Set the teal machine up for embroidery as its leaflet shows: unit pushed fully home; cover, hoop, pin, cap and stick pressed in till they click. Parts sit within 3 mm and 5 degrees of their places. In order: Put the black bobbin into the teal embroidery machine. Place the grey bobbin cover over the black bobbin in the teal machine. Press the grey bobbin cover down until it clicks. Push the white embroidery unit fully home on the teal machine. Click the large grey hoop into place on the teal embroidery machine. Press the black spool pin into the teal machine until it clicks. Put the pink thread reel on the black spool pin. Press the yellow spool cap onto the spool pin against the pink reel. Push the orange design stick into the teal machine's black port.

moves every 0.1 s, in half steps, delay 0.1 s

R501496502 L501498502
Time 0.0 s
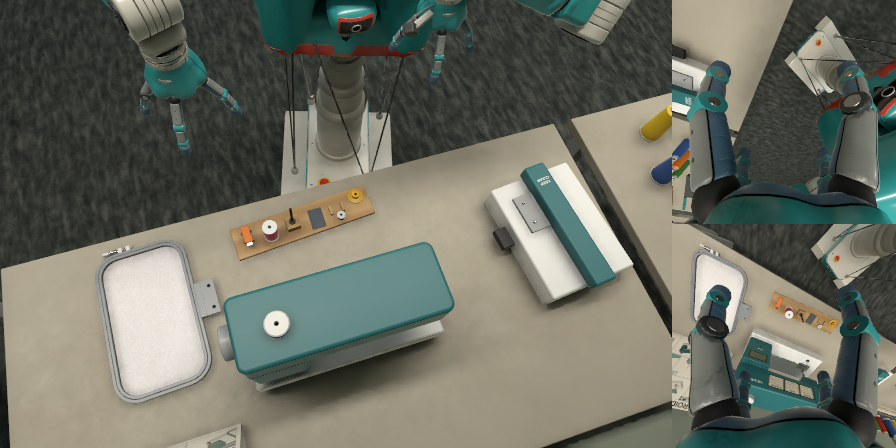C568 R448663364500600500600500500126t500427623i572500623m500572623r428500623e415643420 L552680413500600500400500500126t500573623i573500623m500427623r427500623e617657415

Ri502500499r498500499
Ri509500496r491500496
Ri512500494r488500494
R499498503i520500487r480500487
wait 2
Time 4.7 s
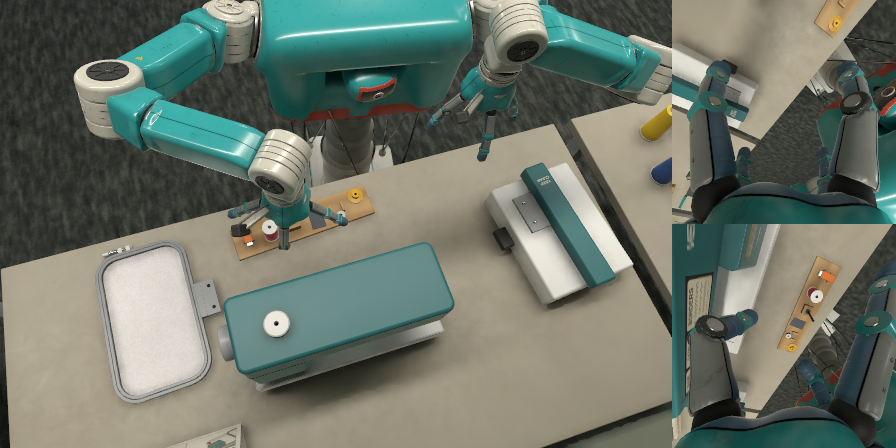C568 R487697331498600502499498600060t500458622i596500608m500530612r404500608e422653360 L567680372500600500401500487126t500573623i573500623m500427623r427500623e632657382

R528556534504430499500t500512491m500495500e510522486
R528554534504430499500t500510494e511524485
R527554537504428499500t500508497
R527554537504428499500t500505499
R529554536503428497500t500497501m500497498
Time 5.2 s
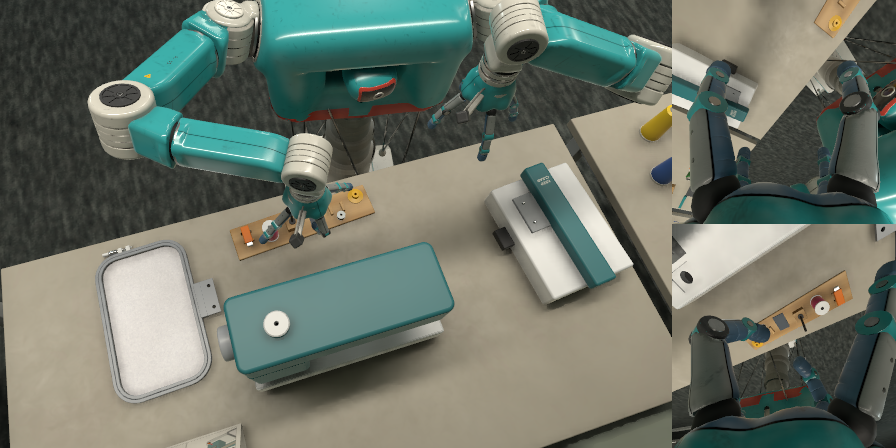C568 R494712340497600504437495578036t500474612i596500608m500523611r404500608e425660356 L567680372500600500401500487126t500573623i573500623m500427623r427500623e632657382

R531554536503428497500t500504497i497500503m500488493r503500503
R528554534504430499500t500503499i500500499m500500501r500500499
R528556534504428499500m500503502
R529554536505428496500i501500499r499500499
R527554537505430496500i503500497r497500497
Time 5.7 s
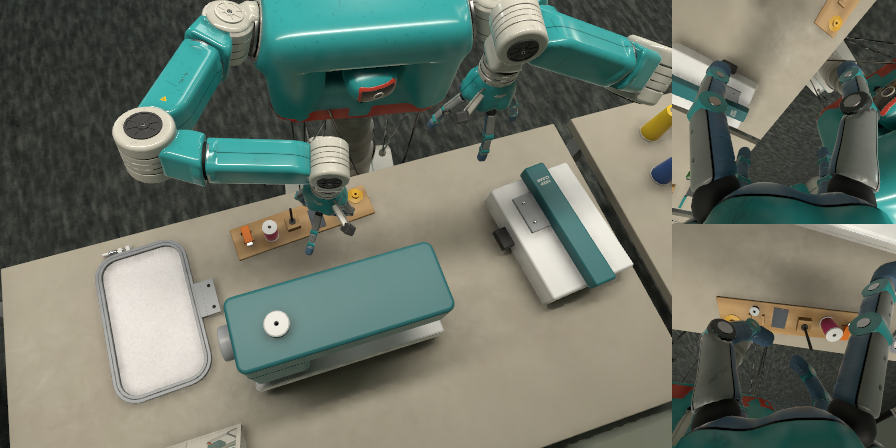C568 R502729350495600505401495514029t500478611i594500611m500520611r406500611e433673350 L567680372500600500401500487126t500573623i573500623m500427623r427500623e632657382

R526554535505430496500e530532489
R528558534505428496500i503500497r497500497e534532489
R528562534505430496500e539544490
R526570535503434497500
R518562525503454497500
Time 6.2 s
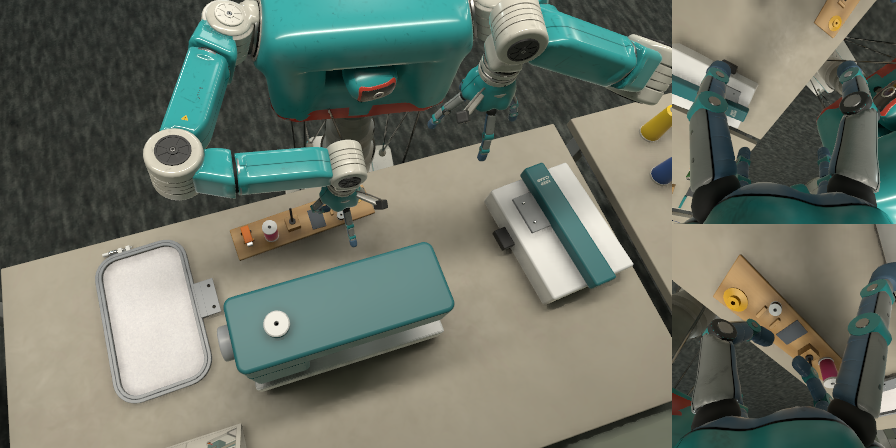C568 R509744359495600507410498456031t500478611i594500610m500522611r406500610e440680347 L567680372500600500401500487126t500573623i573500623m500427623r427500623e632657382

R509546514502474499500
R502526506500488500500
hold
hold
hold
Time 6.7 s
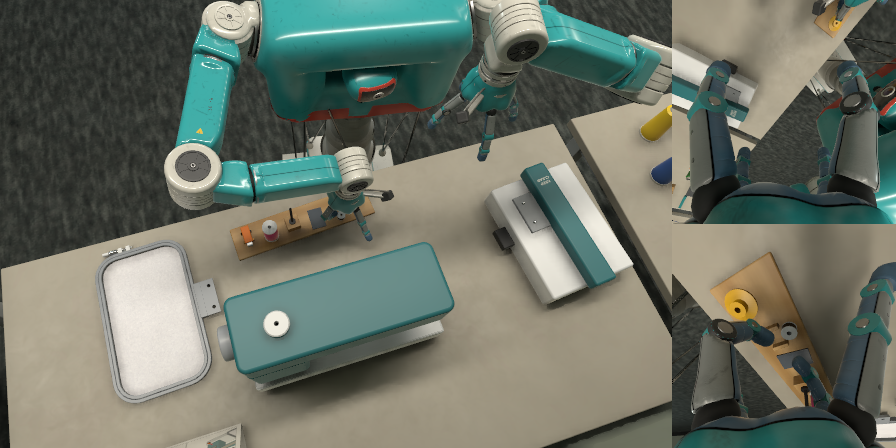C568 R512755362494600507424500435031t500478611i594500610m500522611r406500610e444688347 L567680372500600500401500487126t500573623i573500623m500427623r427500623e632657382

hold
R501496502
R501494502
hold
hold
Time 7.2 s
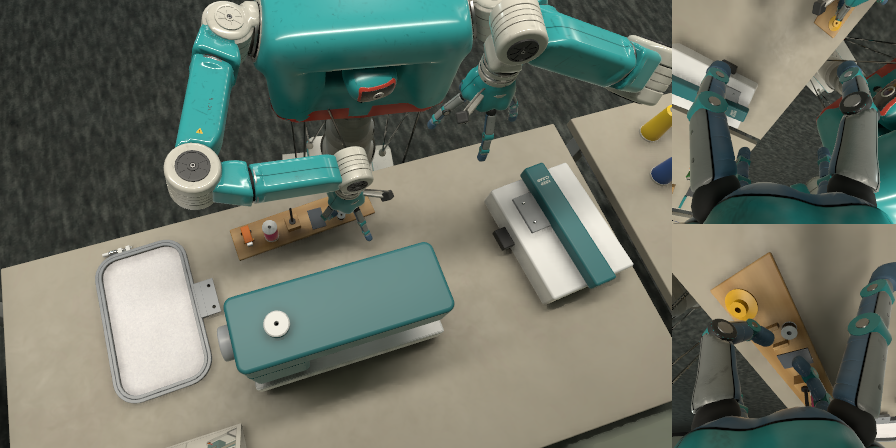C568 R512755362494600507423500436031t500478611i594500610m500522611r406500610e444688347 L567680372500600500401500487126t500573623i573500623m500427623r427500623e632657382

hold
R497518499500510500500
R496536495500518500500
R499536496500514500500
R499526498500506500500
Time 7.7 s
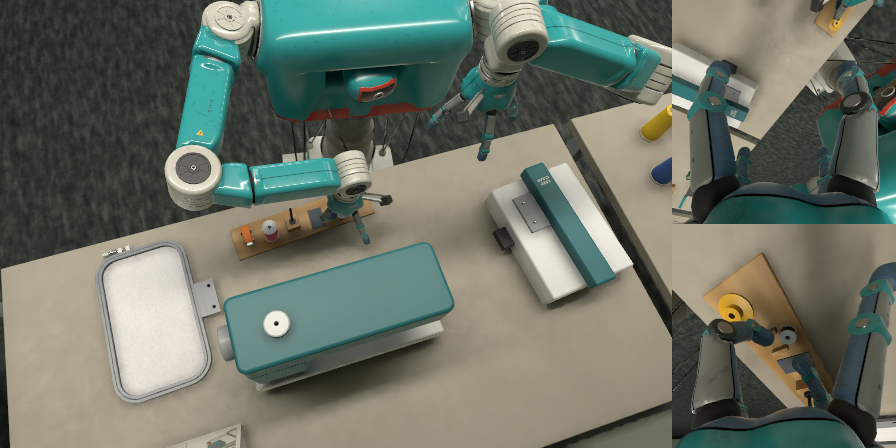C568 R511759362495600507419500441031t500478611i594500610m500522611r406500610e444690347 L567680372500600500401500487126t500573623i573500623m500427623r427500623e632657382

R500518500
R499516503
R499516503
R501514502
R501508502
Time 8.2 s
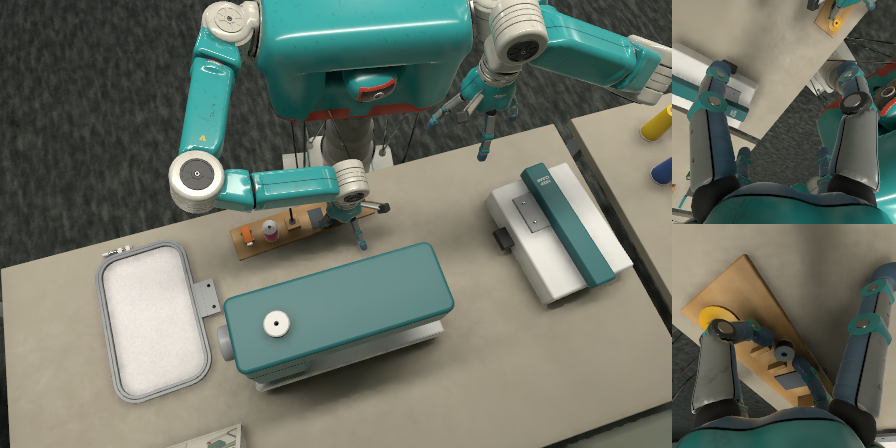C568 R511765361495600507418500443031t500478611i594500610m500522611r406500610e444694347 L567680372500600500401500487126t500573623i573500623m500427623r427500623e632657382

Rt500499501i502500499
Rt500499502i502500498m500501502
Rr498500498
Rt500501501i499500500m500497500r499500499
R498498501t500503499i495500504m500494498r502500501
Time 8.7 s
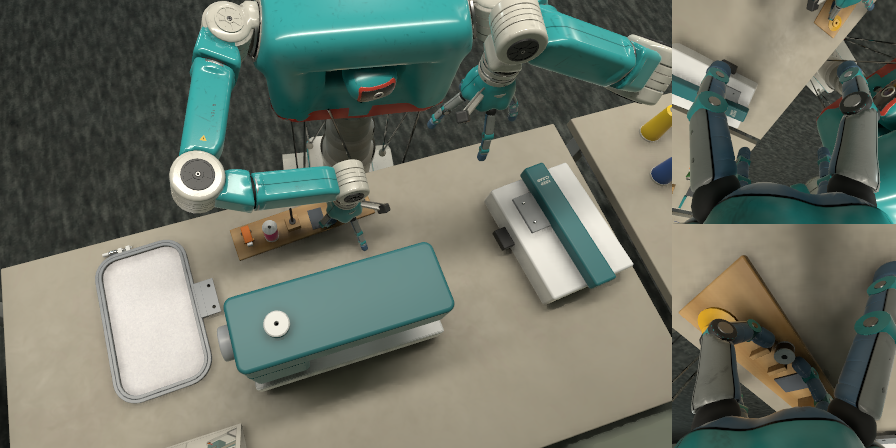C568 R511765361495600507418500443030t500479610i596500609m500522610r406500610e444695347 L567680372500600500401500487126t500573623i573500623m500427623r427500623e632657382

R496492501t500504498i495500504m500493497r504500503
R496490501t500503499i495500504m500495498r505500504
Rt500496502i504500497m500505503r492500493
R501496502t500495504i505500496r491500492
Rt500494503r493500494
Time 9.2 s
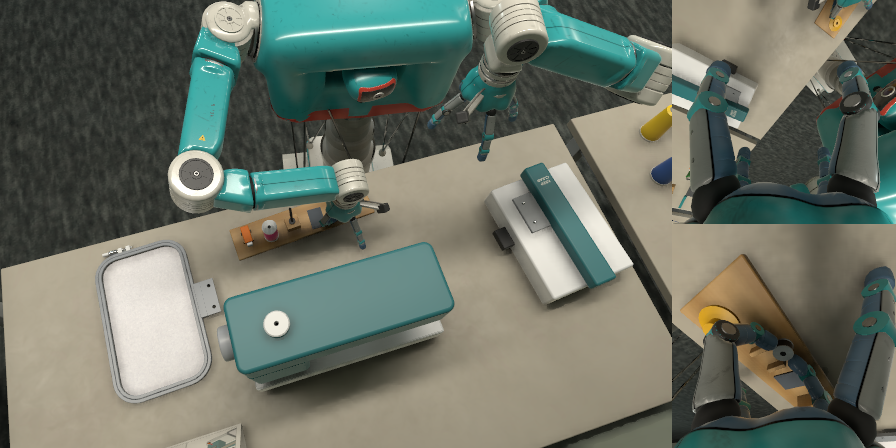C568 R511764361495600507418500443022t500481609i592500612m500516608r411500615e444694347 L567680372500600500401500487126t500573623i573500623m500427623r427500623e632657382

Rt500504501m500497501
Rt500507499m500490500
Rt500507499m500490500
Rt500505500m500495500
Rt500499500m500499500
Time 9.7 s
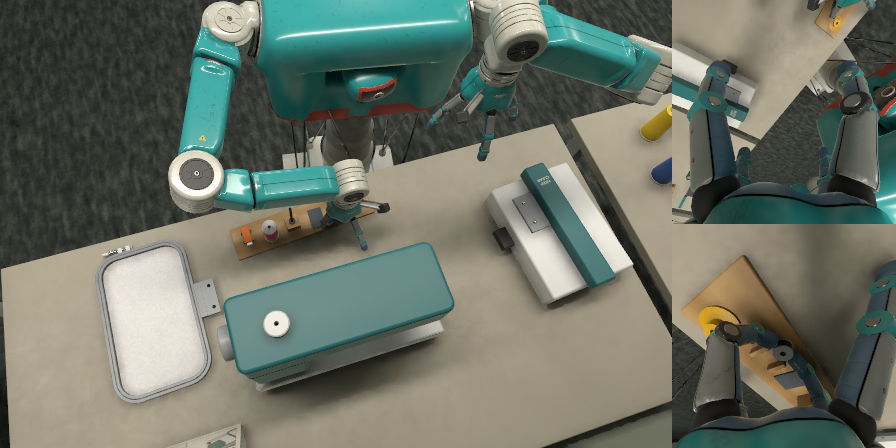C568 R511764361495600507418500443018t500483611i596500608m500514611r406500611e444694347 L567680372500600500401500487126t500573623i573500623m500427623r427500623e632657382

Rt500501498i498500502m500496497r499500499
Rt500502497i495500504m500494496r502500501
R499492503m500495496r504500503
R499484503t500504498i495500504m500495497r504500503
R500480500i495500504r502500502
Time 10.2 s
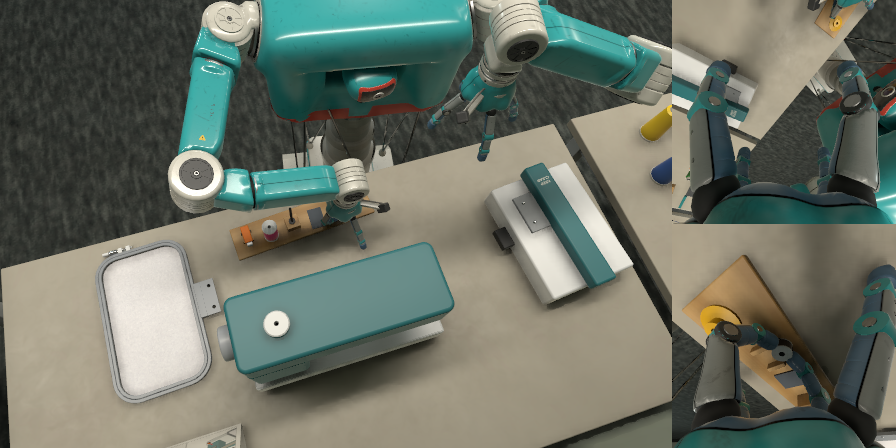C568 R511763361495600507418500443016t500483610i592500612m500513610r411500615e444694347 L567680372500600500401500487126t500573623i573500623m500427623r427500623e632657382

R500482500i495500504m500496498
R501482502t500502500i494500504m500497499
R501482502i497500502r498500499
Rr498500498
Rr498500498
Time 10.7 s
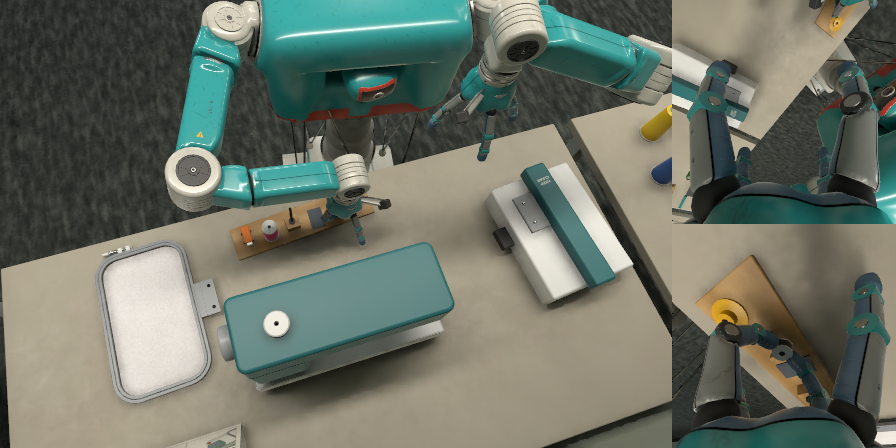C568 R511759361495600507418500443017t500483611i586500617m500513611r412500615e444691347 L567680372500600500401500487126t500573623i573500623m500427623r427500623e632657382

Rt500502498m500497498
hold
R500494500
R501478497499496498500
R502464495497486499500
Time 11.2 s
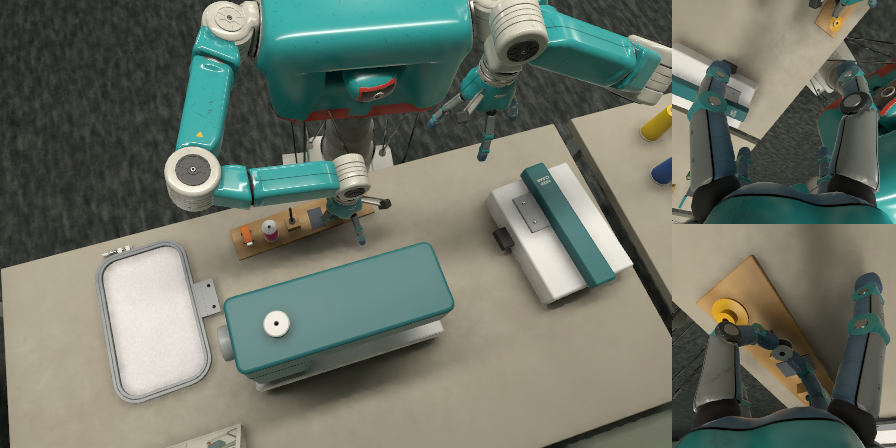C568 R511759361495600507418500443017t500483611i586500617m500513611r414500617e443691347 L567680372500600500401500487126t500573623i573500623m500427623r427500623e632657382

R508466486493464498500
R513478478491444499500
R515486473491434499500
R515488471490432502500
R515488471488432502500
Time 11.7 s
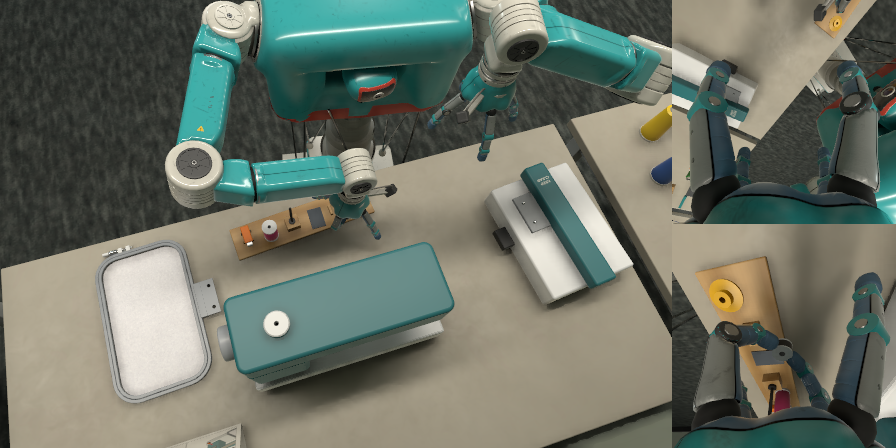C568 R514752355495600497455495411017t500483611i586500617m500513611r414500617e446685347 L567680372500600500401500487126t500573623i573500623m500427623r427500623e632657382

R515488473489432504500
R517488472489432506500t500503499i499500500m500496498
R515488471490434508500i498500501m500495497r497500498
R515488471489434511500i497500502r498500499
R515488473489434511500t500504498i496500502m500494497
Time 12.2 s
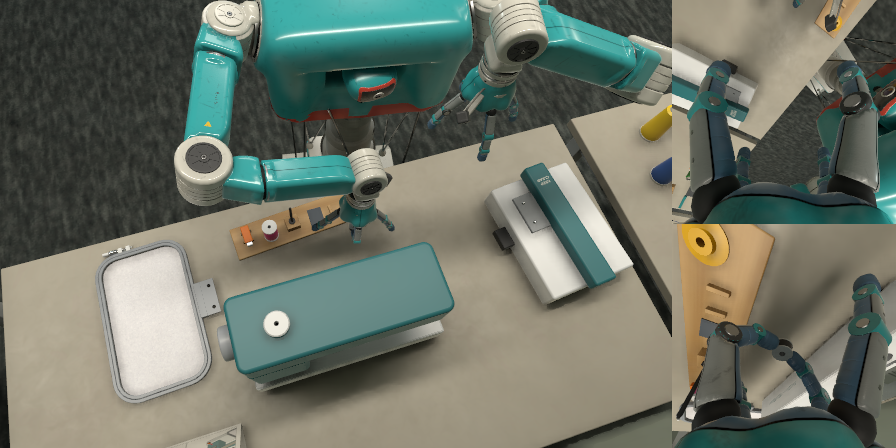C568 R518750347495599485510486402016t500484611i584500617m500513611r413500616e450682346 L567680372500600500401500487126t500573623i573500623m500427623r427500623e632657382

R515488473490434512500i496500502
R515488471490434514500r501500500
R515488471489434517500
R517488472489434517500i499500501r502500501
R517488472490436519500r505500503
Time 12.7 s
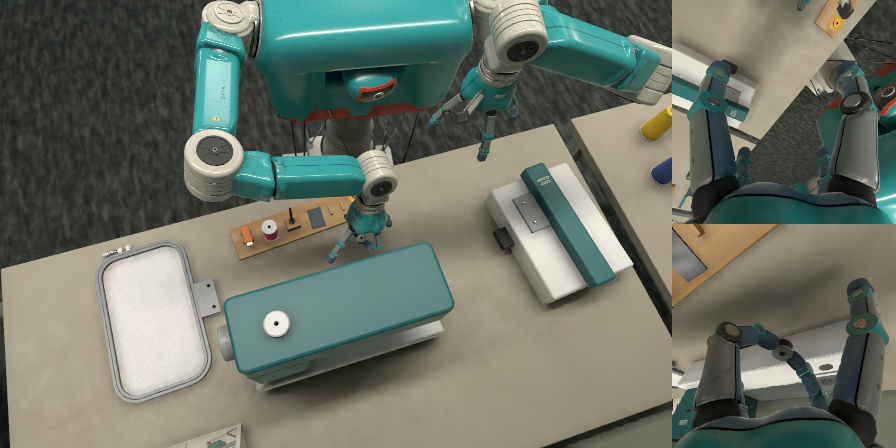C568 R523747339495596473567483428016t500484611i580500619m500513611r414500616e455678347 L567680372500600500401500487126t500573623i573500623m500427623r427500623e632657382

R514488469489436521500
R517490461490436523500
R520494452491442522500r503500502
R518502451493462515500
R514504458497482508500
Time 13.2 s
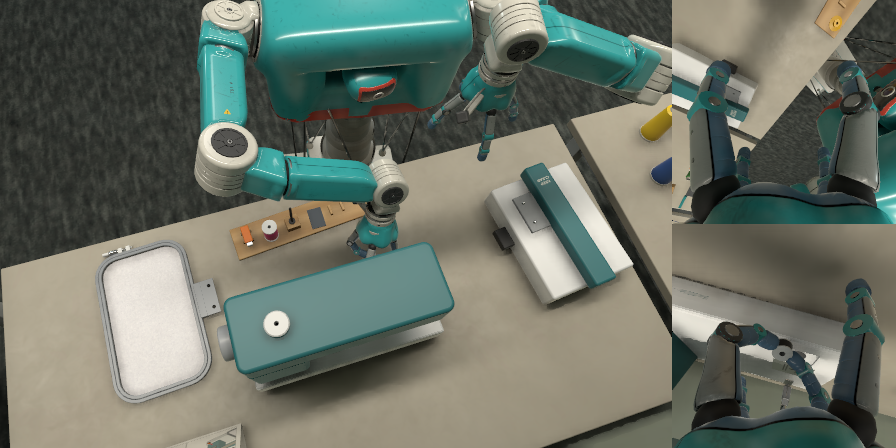C568 R528746328495592462597495476016t500484611i579500620m500513611r419500619e460674348 L567680372500600500401500487126t500573623i573500623m500427623r427500623e632657382

R506502476499494503500t500503498m500495497
Rt500502499i502500498m500497498r498500499
Ri504500497r497500498
Ri505500497r496500497
R503498501i505500498m500496498r496500497
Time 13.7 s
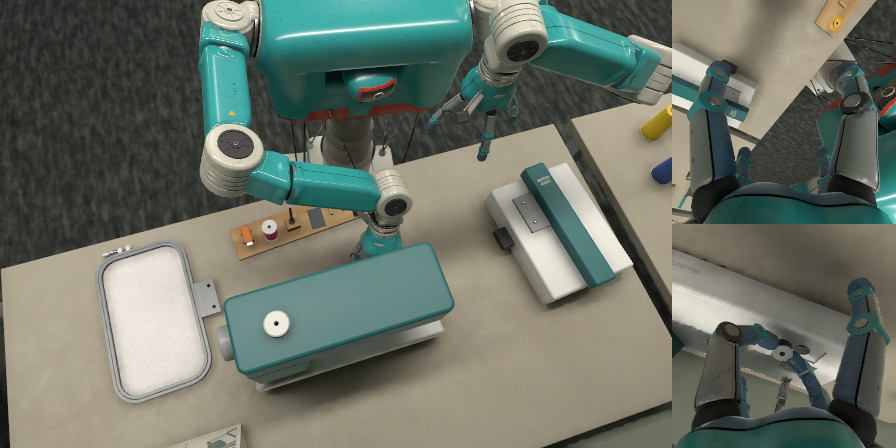C568 R529747323495592461598497480016t500484611i581500619m500513611r418500619e463675348 L567680372500600500401500487126t500573623i573500623m500427623r427500623e632657382

R511500500
R518502497
R522504496i502500498
R524504495i503500497
R522502496
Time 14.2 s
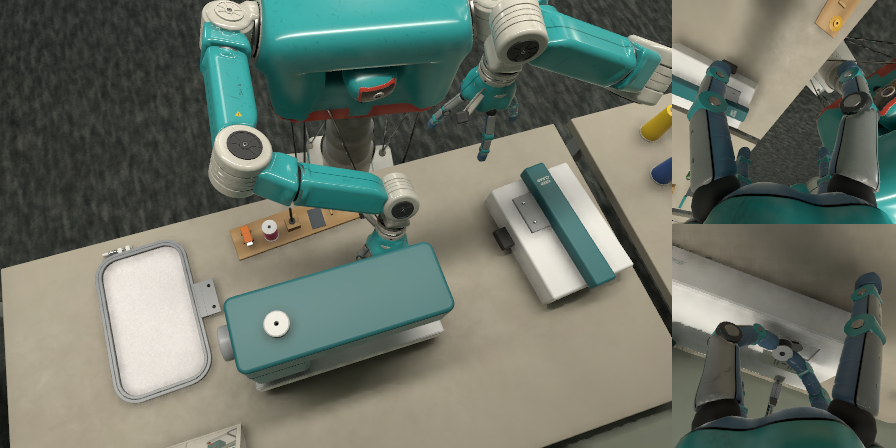C568 R533748322495592461598497480016t500484611i586500616m500513611r415500616e466676348 L567680372500600500401500487126t500573623i573500623m500427623r427500623e632657382

R520502497i499500500r499500500
R511502496
R502504495
R499504496i500500501r499500499
hold
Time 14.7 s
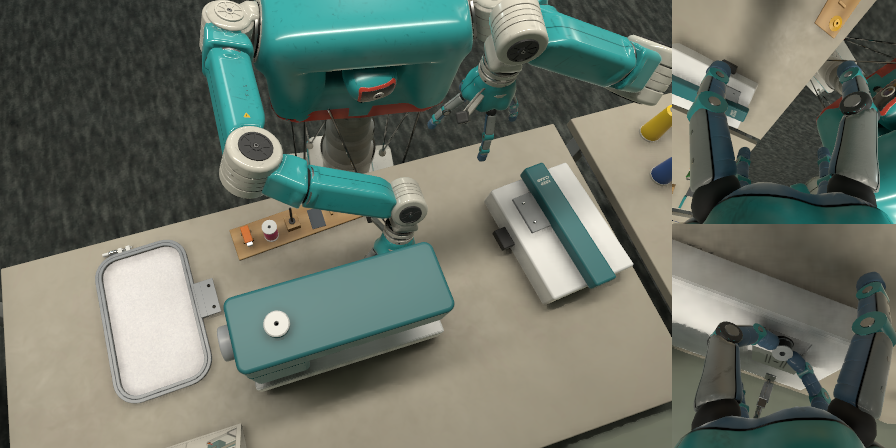C568 R536750321495592461598496480016t500484611i586500616m500513611r413500616e470678349 L567680372500600500401500487126t500573623i573500623m500427623r427500623e632657382

R501500502
R501502502r501500500
R499504503i501500499
R499502503
hold
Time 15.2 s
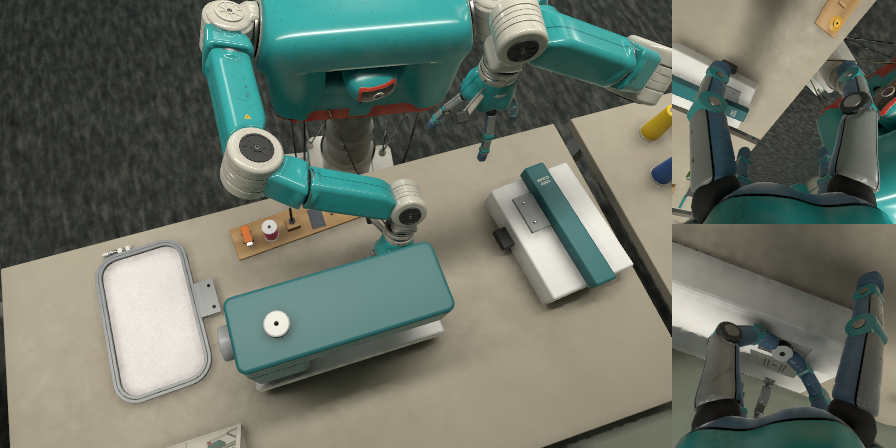C568 R537751321495592461598496480016t500484611i587500616m500513611r414500616e470679349 L567680372500600500401500487126t500573623i573500623m500427623r427500623e632657382

Ri499500500
hold
Ri498500501m500495497r501500501
Rm500496497
Rt500501500i501500500m500499499
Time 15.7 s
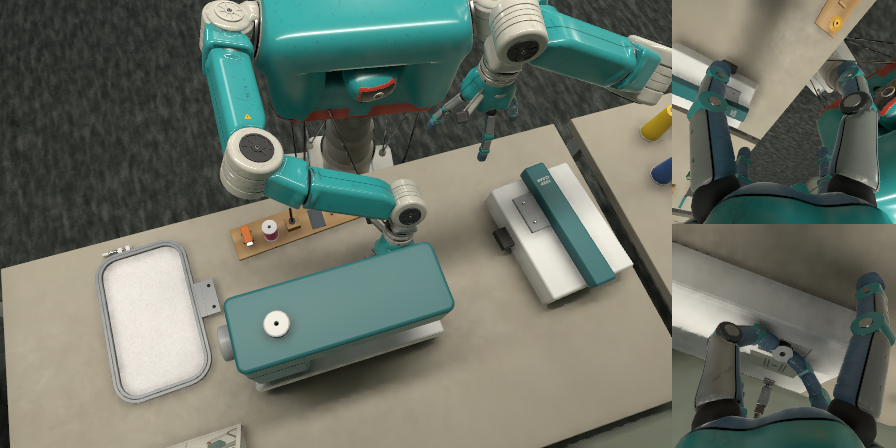C568 R537751321495592461598496480016t500484611i586500616m500513611r414500616e470679349 L567680372500600500401500487126t500573623i573500623m500427623r427500623e632657382

Rt500499500m500501500r500500499
Rt500497500m500502500r499500499
Rt500496500m500503500
Rt500495501m500504500
Rt500492502i504500497m500507500r495500497
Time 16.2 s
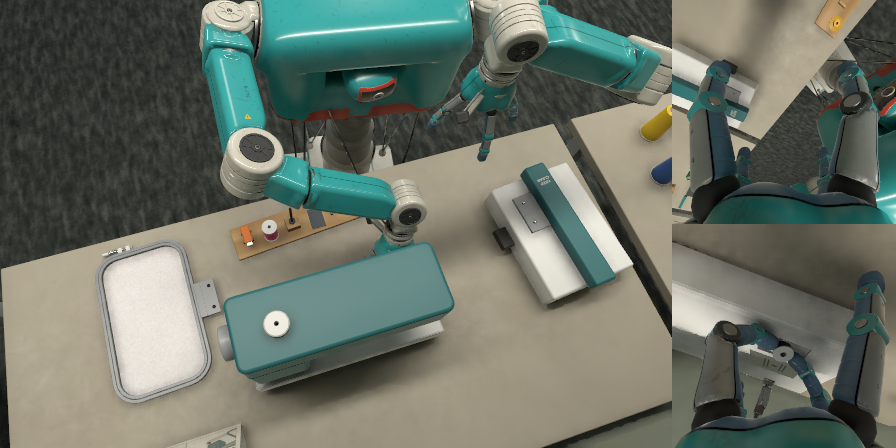C568 R537751321495592461598496480022t500482610i587500616m500517611r414500616e470679349 L567680372500600500401500487126t500573623i573500623m500427623r427500623e632657382

Rt500491502i506500495r494500496
Rt500491502i507500494r494500495
Ri506500495r494500495
Rt500494503
Rt500494503r498500499
